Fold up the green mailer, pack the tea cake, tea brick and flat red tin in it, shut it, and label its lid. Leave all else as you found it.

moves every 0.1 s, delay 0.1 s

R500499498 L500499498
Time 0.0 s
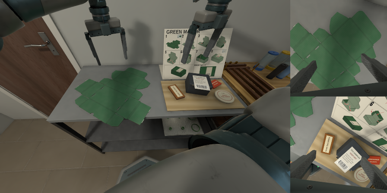C550 R559563358500600500590500544128e629500309 L458571368500600500590500544128e408517301 E474549

R499498498 L500498498
R499495498e499496502 L500495498e502497501
R499490499e499491502 L499490499e502493501
R500484499e499485502 L499484499e502487501
R500479499e499480502 L499479499e502482502
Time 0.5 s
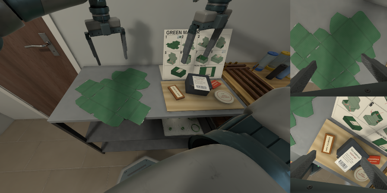C550 R559563358499600500590501544128e629500309 L458571368500600500590500544128e408517300 E474549

R500474498e499475502 L500475498e502477501
R499469498e498471501 L500470498e502473501
R499465498e498469501 L500466498e503470501
R499464499e498468501 L499464498e504469501
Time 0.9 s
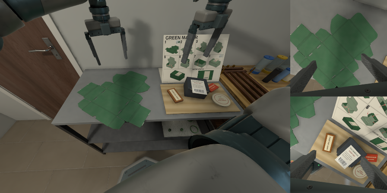C550 R559562358500600500590501544128e629501309 L458570368500600500590500544128e408518300 E474549

R500466499e498469501 L499466498e503470501
R500469499e499470501 L500469499e503472501
R500470499e499471502 L500470499e502473502
R500469498e499470502 L500469499e503472502
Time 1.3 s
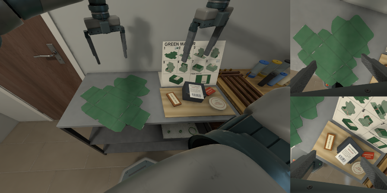C550 R559561358499600500590501544128e629499309 L458569368500600500590500544128e409516300 E474549

R500468498e499470502 L499468498e502471501
R499469498e499470502 L499470498e502472501
R499469498e498470502 L499469498e502472501
R499471498e499471502 L499471498e502473502
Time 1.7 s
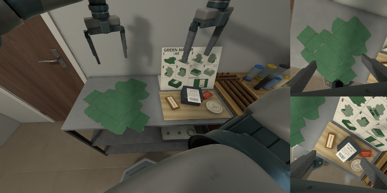C550 R559561358499600500590501544128e629499309 L458569368500600500590500544128e409516300 E474549

R500470499e499471502 L500470499e502473502
R500469499e499470502 L500469498e502472502
R500468499e499469502 L500468498e503471501
R499469498e499470502 L499469498e502471501
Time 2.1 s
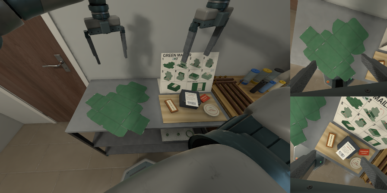C550 R560561358499600500590501544128e629501309 L458569368500600500590500544128e409517300 E474549

R499470498e499470502 L499470498e502472501
R499470498e499470502 L499470498e502472501
R500469498e499470502 L500470498e503472502
R500468498e498469501 L500468499e503471501
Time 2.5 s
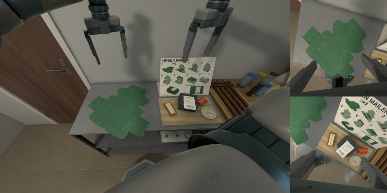C550 R559561358499600500590501544128e629501309 L458569368500600500590500544128e409517300 E474549

R500469498e498470502 L500469498e503472501
R499470498e498471502 L499470498e502473501
R499470498e498472502 L499471498e502474502
R499471498e499472502 L499471498e502474502
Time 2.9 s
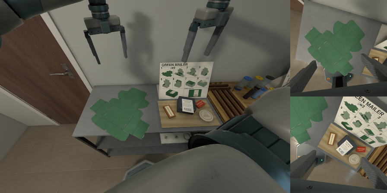C550 R559561358499600500590501544128e629499309 L458569368500600500590500544128e409516300 E474549

R499471499e499472502 L499471498e503473502
R500472498e499472502 L500472498e503474502
R500472498e499472502 L500472498e503474502
R500473498e499473502 L500473498e502474502
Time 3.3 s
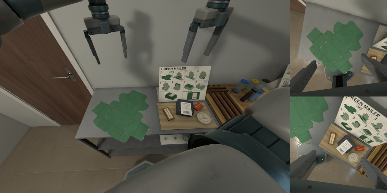C550 R559561358500600500590501544128e629500309 L458569368500600500590500544128e409517300 E474549

R499476498e499474503 L499476498e501476502
R499480498e499478504 L499481498e501480502
R499486498e499485503 L499486498e501487502
hold
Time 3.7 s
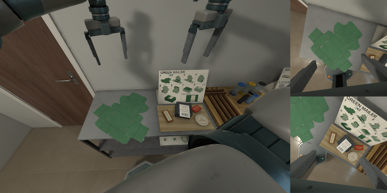C550 R559563358500600500590501544128e629501309 L458571368500600500590500544128e408517300 E474549

hold
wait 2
L500498498
L502499498500500499500
L505500498500500497500
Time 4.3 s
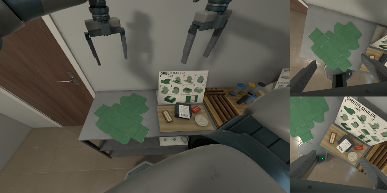C550 R559563358500600500590501544128e629500309 L458571368500600500590500544128e408517300 E474549

L510501497500500494500e499502501
L515502497501500492500e497502500
L520502496501500489500e495502499
L525501495500499486500e494504499
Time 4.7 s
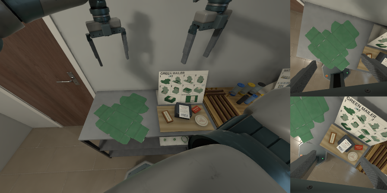C550 R559563358500600500590501544128e629500309 L461572368505600500590496544128e407517300 E474549

L530500494500498483500e492505499
L536498493500498480500e491506499
L540496492499497478500e489508498
L544492491498496475500e488509498
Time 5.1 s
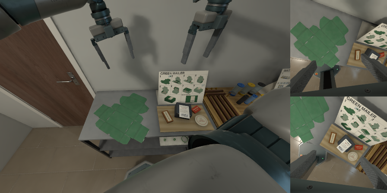C550 R559563358499600500590501544128e629500309 L470572367521598500587481545128e404518299 E474549

L546487490497494473500e486509497
L548481490497492470500e484509496
L548475490495490468500e482511495
L547468492494489467500e482511494
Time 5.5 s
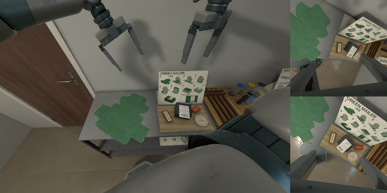C550 R559563358499600500590501544128e629500309 L487568364551586500574456551128e398520297 E474549

L544462494492487465500e481511494
L539456497490484464500e480512493
L532452501488482463500e478513492
L524448506486479463500e478515492
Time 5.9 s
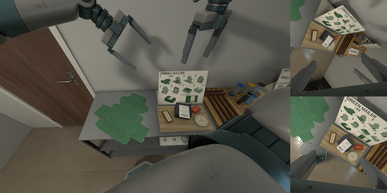C550 R559563358499600500590501544128e629500309 L500559363576565503549440563128e394522296 E474549

L515447512483477463500e478514491
L505448518481475464500e478516491
L494453524478473465500e478515490
L482460530476472466500e477517489
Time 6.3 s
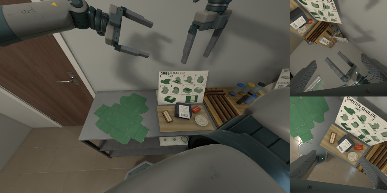C550 R560563358499600500590501544128e629500309 L507543366593532515507441580128e387525292 E474549

L472470534473470467500e477517488
L462482537471469469500e477519488
L453496538469468472500e477516486
L446512537467468474500
